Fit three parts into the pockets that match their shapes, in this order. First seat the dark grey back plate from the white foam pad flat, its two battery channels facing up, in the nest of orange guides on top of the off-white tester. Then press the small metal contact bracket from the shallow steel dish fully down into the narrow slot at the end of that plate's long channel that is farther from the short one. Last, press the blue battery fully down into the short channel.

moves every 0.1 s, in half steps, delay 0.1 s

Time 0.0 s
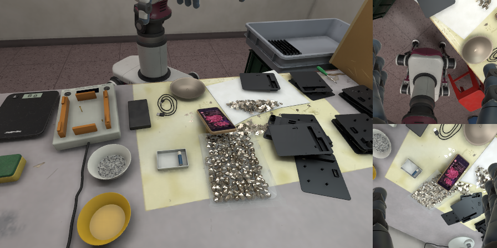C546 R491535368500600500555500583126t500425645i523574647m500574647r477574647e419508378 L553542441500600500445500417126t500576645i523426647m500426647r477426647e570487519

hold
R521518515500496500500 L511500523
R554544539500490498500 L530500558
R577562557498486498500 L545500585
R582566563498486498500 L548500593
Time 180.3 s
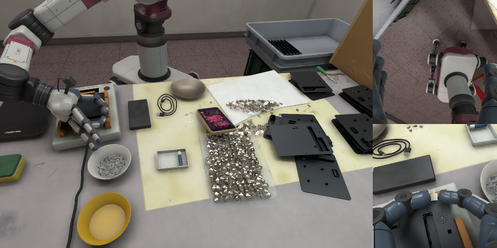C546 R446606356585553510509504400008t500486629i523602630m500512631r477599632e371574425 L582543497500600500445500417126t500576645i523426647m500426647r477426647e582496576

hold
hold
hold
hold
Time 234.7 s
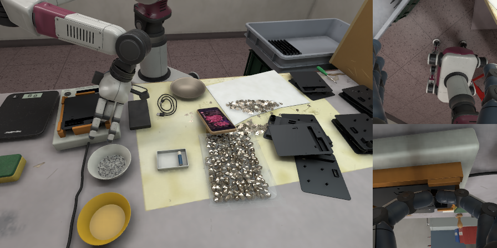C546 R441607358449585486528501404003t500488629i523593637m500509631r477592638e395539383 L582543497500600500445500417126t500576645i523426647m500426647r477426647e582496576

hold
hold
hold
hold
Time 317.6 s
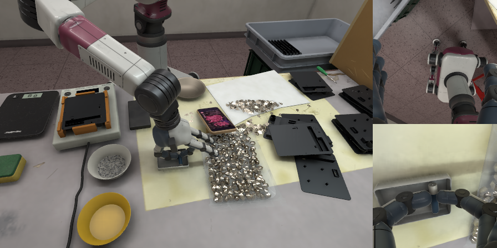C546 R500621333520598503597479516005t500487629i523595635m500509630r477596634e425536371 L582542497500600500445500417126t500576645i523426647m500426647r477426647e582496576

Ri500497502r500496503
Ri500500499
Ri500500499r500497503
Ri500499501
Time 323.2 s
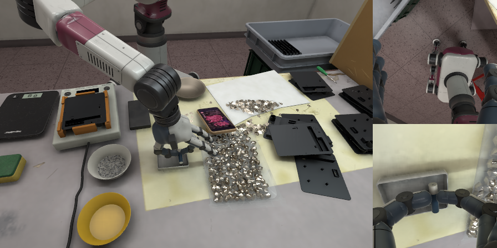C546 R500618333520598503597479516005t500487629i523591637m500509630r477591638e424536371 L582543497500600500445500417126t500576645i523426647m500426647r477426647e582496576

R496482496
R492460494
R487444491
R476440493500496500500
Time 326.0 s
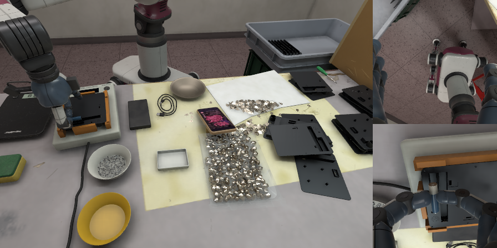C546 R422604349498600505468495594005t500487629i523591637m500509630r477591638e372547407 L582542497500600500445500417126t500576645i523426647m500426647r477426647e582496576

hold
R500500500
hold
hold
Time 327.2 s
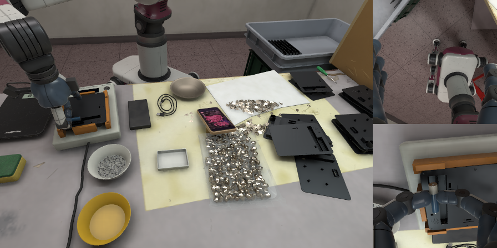C546 R422605349498600505468494594005t500487629i523591637m500509630r477591638e372547407 L582543497500600500445500417126t500576645i523426647m500426647r477426647e582496576

hold
hold
hold
hold
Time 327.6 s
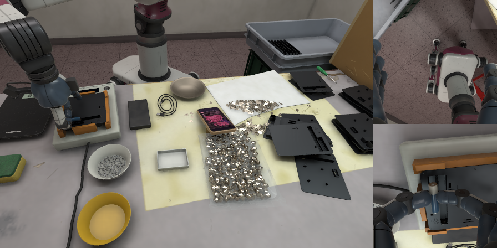C546 R422605349498600505468494594005t500487629i523591637m500509630r477591638e372547407 L582543497500600500445500417126t500576645i523426647m500426647r477426647e582496576

hold
hold
hold
hold
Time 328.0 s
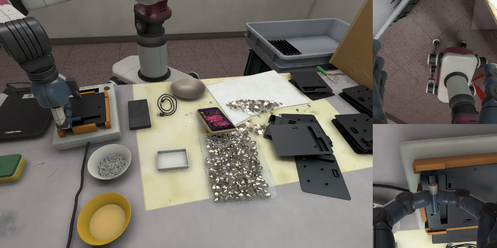C546 R422605349498600505468494594005t500487629i523591637m500509630r477591638e372547407 L582543497500600500445500417126t500576645i523426647m500426647r477426647e582496576

hold
hold
hold
hold
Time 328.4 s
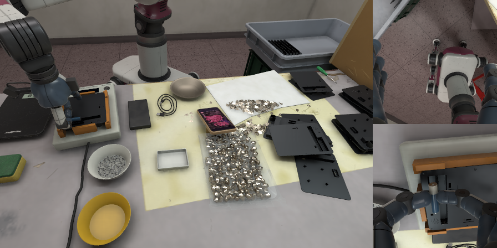C546 R422605349498600505468494594005t500487629i523591637m500509630r477591638e372547407 L582543497500600500445500417126t500576645i523426647m500426647r477426647e582496576

hold
hold
hold
hold
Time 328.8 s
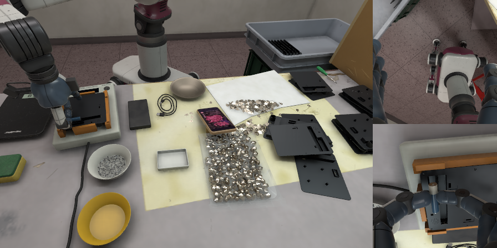C546 R422605349498600505468494594005t500487629i523591637m500509630r477591638e372547407 L582543497500600500445500417126t500576645i523426647m500426647r477426647e582496576

hold
hold
hold
hold
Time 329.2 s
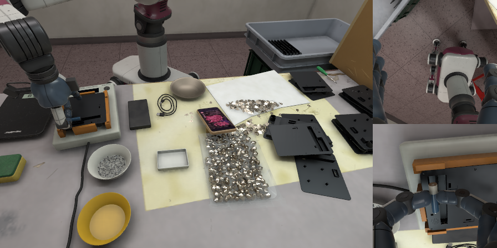C546 R422605349498600505468494594005t500487629i523591637m500509630r477591638e372547407 L582543497500600500445500417126t500576645i523426647m500426647r477426647e582496576

hold
hold
hold
hold
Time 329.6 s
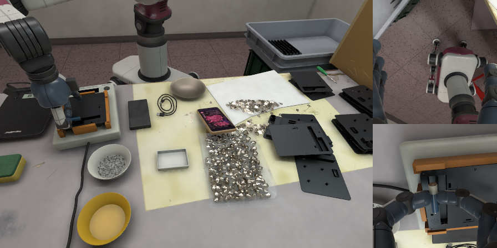C546 R422605349498600505468494594005t500487629i523591637m500509630r477591638e372547407 L582543497500600500445500417126t500576645i523426647m500426647r477426647e582496576

hold
hold
hold
hold
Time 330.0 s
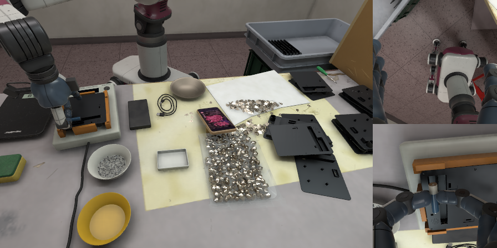C546 R422605349498600505468494594005t500487629i523591637m500509630r477591638e372547407 L582543497500600500445500417126t500576645i523426647m500426647r477426647e582496576

hold
hold
hold
hold
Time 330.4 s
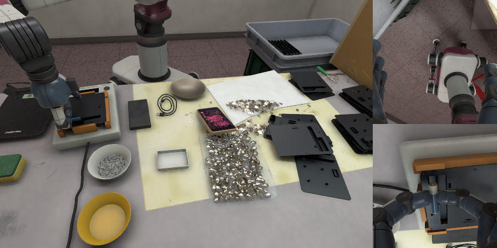C546 R422605349498600505468494594005t500487629i523591637m500509630r477591638e372547407 L582543497500600500445500417126t500576645i523426647m500426647r477426647e582496576

hold
hold
hold
hold
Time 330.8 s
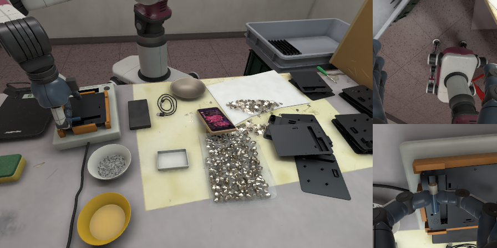C546 R422605349498600505468494594005t500487629i523591637m500509630r477591638e372547407 L582543497500600500445500417126t500576645i523426647m500426647r477426647e582496576

hold
hold
hold
hold
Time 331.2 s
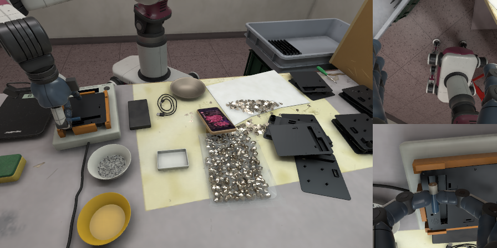C546 R422605349498600505468494594005t500487629i523591637m500509630r477591638e372547407 L582543497500600500445500417126t500576645i523426647m500426647r477426647e582496576

hold
hold
hold
hold
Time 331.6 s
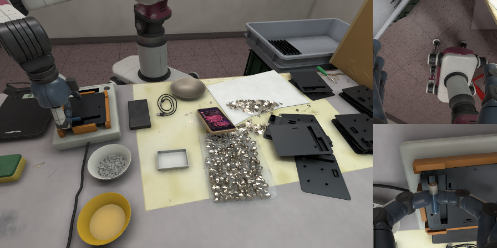C546 R422605349498600505468494594005t500487629i523591637m500509630r477591638e372547407 L582543497500600500445500417126t500576645i523426647m500426647r477426647e582496576

hold
hold
hold
hold
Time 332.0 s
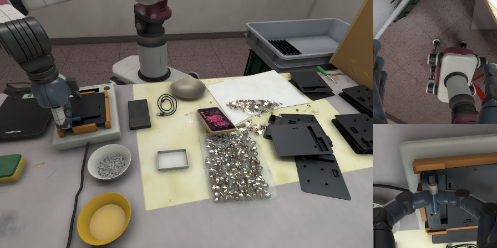C546 R422605349498600505468494594005t500487629i523591637m500509630r477591638e372547407 L582543497500600500445500417126t500576645i523426647m500426647r477426647e582496576

hold
hold
hold
hold
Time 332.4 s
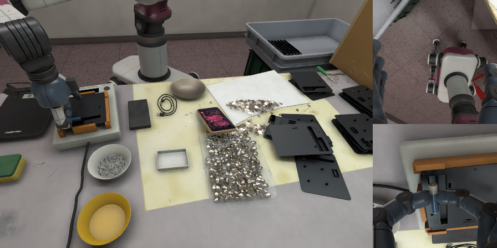C546 R422605349498600505468494594005t500487629i523591637m500509630r477591638e372547407 L582543497500600500445500417126t500576645i523426647m500426647r477426647e582496576

hold
hold
hold
hold
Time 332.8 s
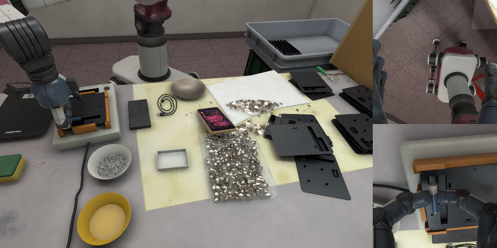C546 R422605349498600505468494594005t500487629i523591637m500509630r477591638e372547407 L582543497500600500445500417126t500576645i523426647m500426647r477426647e582496576

hold
hold
hold
hold
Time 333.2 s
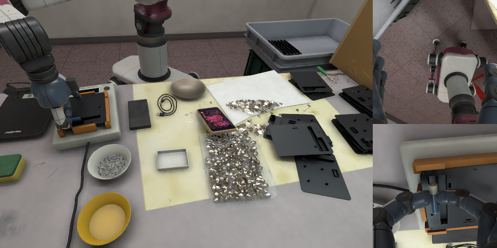C546 R422605349498600505468494594005t500487629i523591637m500509630r477591638e372547407 L582543497500600500445500417126t500576645i523426647m500426647r477426647e582496576

hold
hold
hold
hold
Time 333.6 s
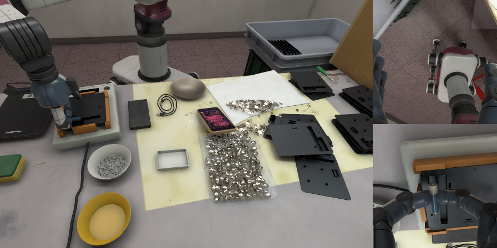C546 R422605349498600505468494594005t500487629i523591637m500509630r477591638e372547407 L582543497500600500445500417126t500576645i523426647m500426647r477426647e582496576

hold
hold
hold
hold
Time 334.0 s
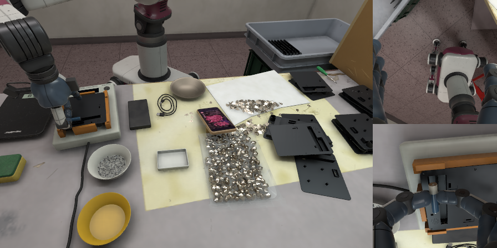C546 R422605349498600505468494594005t500487629i523591637m500509630r477591638e372547407 L582543497500600500445500417126t500576645i523426647m500426647r477426647e582496576

hold
hold
hold
hold
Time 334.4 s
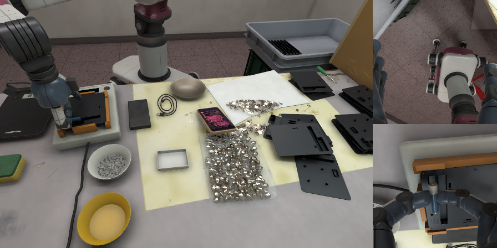C546 R422605349498600505468494594005t500487629i523591637m500509630r477591638e372547407 L582543497500600500445500417126t500576645i523426647m500426647r477426647e582496576

hold
hold
hold
hold
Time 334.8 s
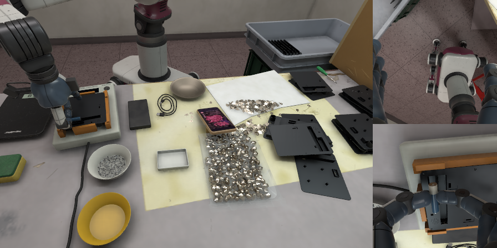C546 R422605349498600505468494594005t500487629i523591637m500509630r477591638e372547407 L582543497500600500445500417126t500576645i523426647m500426647r477426647e582496576

hold
hold
hold
hold
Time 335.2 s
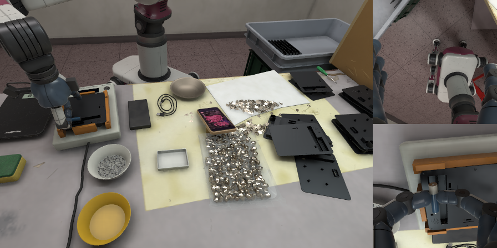C546 R422605349498600505468494594005t500487629i523591637m500509630r477591638e372547407 L582543497500600500445500417126t500576645i523426647m500426647r477426647e582496576

hold
hold
hold
hold
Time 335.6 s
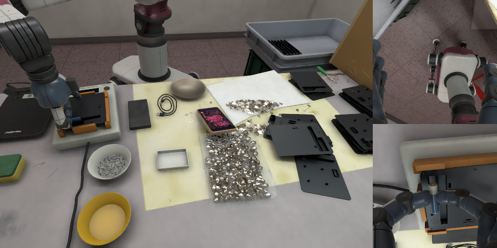C546 R422605349498600505468494594005t500487629i523591637m500509630r477591638e372547407 L582543497500600500445500417126t500576645i523426647m500426647r477426647e582496576

hold
hold
hold
hold
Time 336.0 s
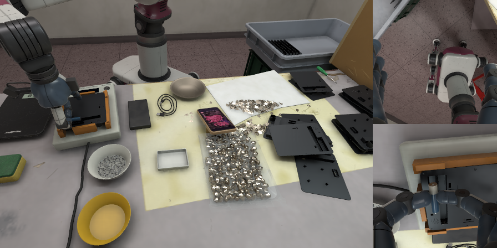C546 R422605349498600505468494594005t500487629i523591637m500509630r477591638e372547407 L582543497500600500445500417126t500576645i523426647m500426647r477426647e582496576

hold
hold
hold
hold
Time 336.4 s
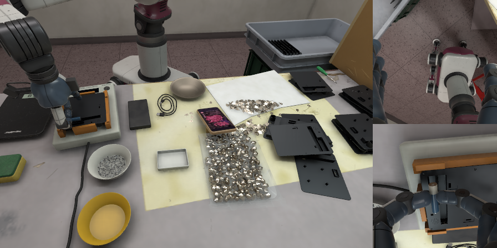C546 R422605349498600505468494594005t500487629i523591637m500509630r477591638e372547407 L582543497500600500445500417126t500576645i523426647m500426647r477426647e582496576

hold
hold
hold
hold
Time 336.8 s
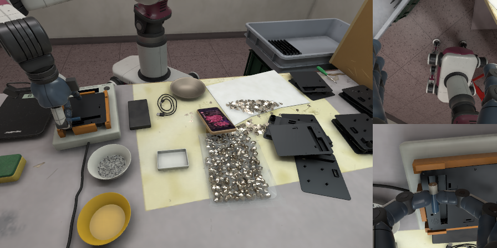C546 R422605349498600505468494594005t500487629i523591637m500509630r477591638e372547407 L582543497500600500445500417126t500576645i523426647m500426647r477426647e582496576

hold
hold
hold
hold
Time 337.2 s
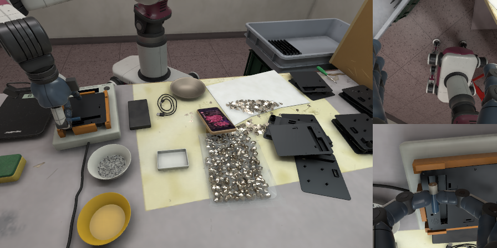C546 R422605349498600505468494594005t500487629i523591637m500509630r477591638e372547407 L582543497500600500445500417126t500576645i523426647m500426647r477426647e582496576

hold
hold
hold
hold
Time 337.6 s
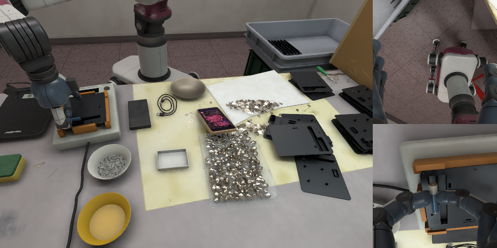C546 R422605349498600505468494594005t500487629i523591637m500509630r477591638e372547407 L582543497500600500445500417126t500576645i523426647m500426647r477426647e582496576

hold
hold
hold
hold
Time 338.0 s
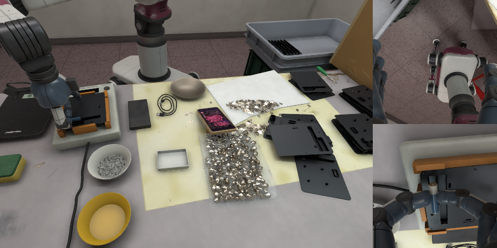C546 R422605349498600505468494594005t500487629i523591637m500509630r477591638e372547407 L582543497500600500445500417126t500576645i523426647m500426647r477426647e582496576

hold
hold
hold
hold
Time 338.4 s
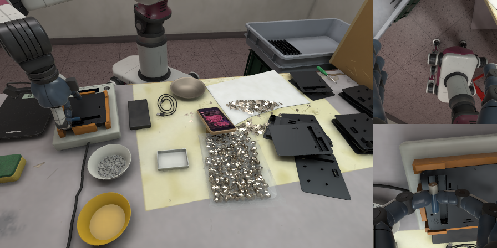C546 R422605349498600505468494594005t500487629i523591637m500509630r477591638e372547407 L582543497500600500445500417126t500576645i523426647m500426647r477426647e582496576

hold
hold
hold
hold
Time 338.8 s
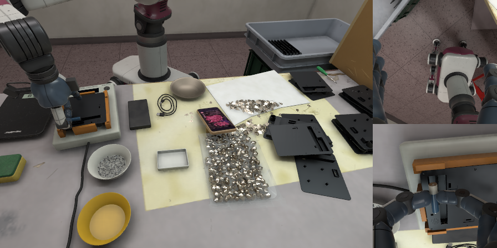C546 R422605349498600505468494594005t500487629i523591637m500509630r477591638e372547407 L582543497500600500445500417126t500576645i523426647m500426647r477426647e582496576

hold
hold
hold
hold
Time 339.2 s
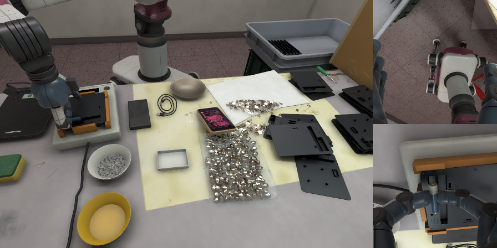C546 R422605349498600505468494594005t500487629i523591637m500509630r477591638e372547407 L582543497500600500445500417126t500576645i523426647m500426647r477426647e582496576

hold
hold
hold
hold
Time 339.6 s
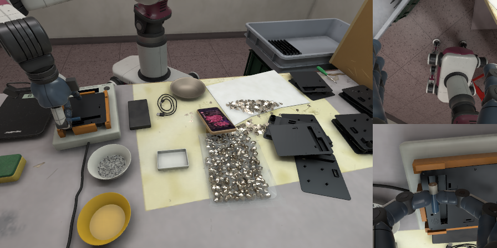C546 R422605349498600505468494594005t500487629i523591637m500509630r477591638e372547407 L582543497500600500445500417126t500576645i523426647m500426647r477426647e582496576

hold
hold
R500504500
R500510500
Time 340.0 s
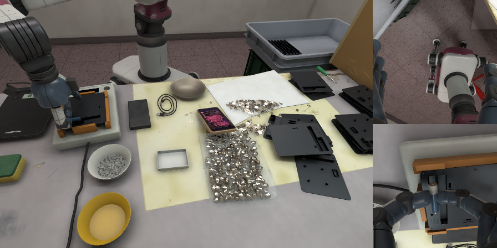C546 R422605349498600505468494594005t500487629i523591637m500509630r477591638e372547407 L582543497500600500445500417126t500576645i523426647m500426647r477426647e582496576

R500514500
R500512500
R500506500
hold
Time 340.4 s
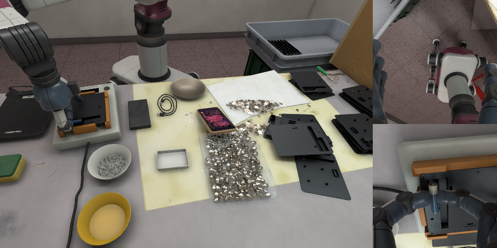C546 R422607349498600505468494594005t500487629i523591637m500509630r477591638e372547407 L582543497500600500445500417126t500576645i523426647m500426647r477426647e582496576

hold
hold
hold
hold
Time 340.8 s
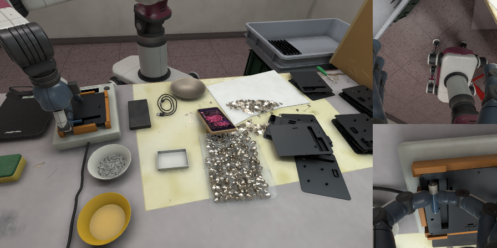C546 R422607349498600505468494594005t500487629i523591637m500509630r477591638e372547407 L582543497500600500445500417126t500576645i523426647m500426647r477426647e582496576

hold
hold
hold
hold
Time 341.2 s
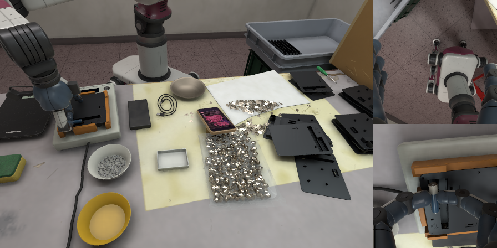C546 R422607349498600505468494594005t500487629i523591637m500509630r477591638e372547407 L582543497500600500445500417126t500576645i523426647m500426647r477426647e582496576

hold
hold
hold
hold
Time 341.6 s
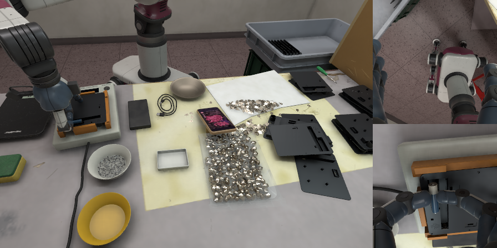C546 R422607349498600505468494594005t500487629i523591637m500509630r477591638e372547407 L582543497500600500445500417126t500576645i523426647m500426647r477426647e582496576

hold
hold
hold
hold
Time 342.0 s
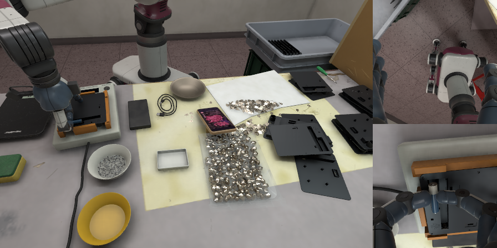C546 R422607349498600505468494594005t500487629i523591637m500509630r477591638e372547407 L582543497500600500445500417126t500576645i523426647m500426647r477426647e582496576

hold
hold
hold
hold
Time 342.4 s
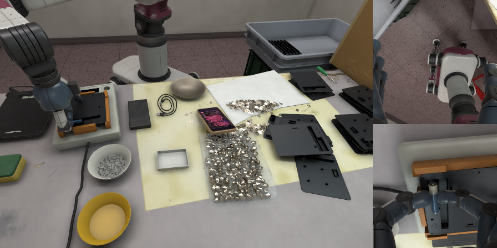C546 R422607349498600505468494594005t500487629i523591637m500509630r477591638e372547407 L582543497500600500445500417126t500576645i523426647m500426647r477426647e582496576

hold
hold
hold
hold
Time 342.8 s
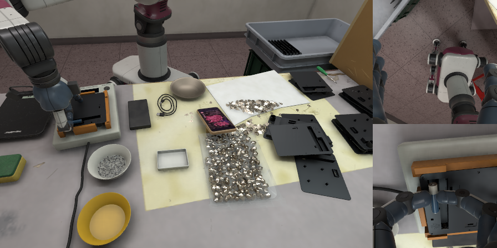C546 R422607349498600505468494594005t500487629i523591637m500509630r477591638e372547407 L582543497500600500445500417126t500576645i523426647m500426647r477426647e582496576

hold
hold
hold
hold
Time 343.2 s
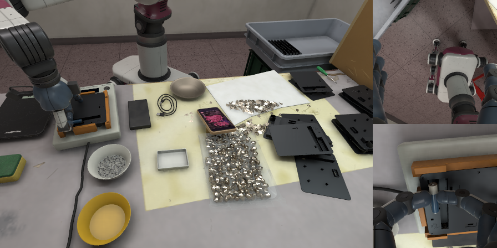C546 R422607349498600505468494594005t500487629i523591637m500509630r477591638e372547407 L582543497500600500445500417126t500576645i523426647m500426647r477426647e582496576

hold
hold
hold
hold
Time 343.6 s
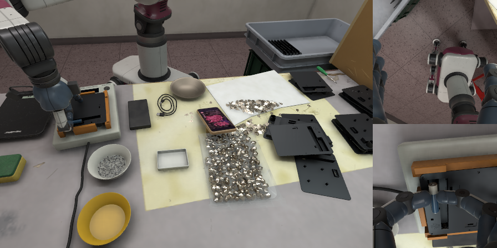C546 R422607349498600505468494594005t500487629i523591637m500509630r477591638e372547407 L582543497500600500445500417126t500576645i523426647m500426647r477426647e582496576

hold
hold
hold
hold
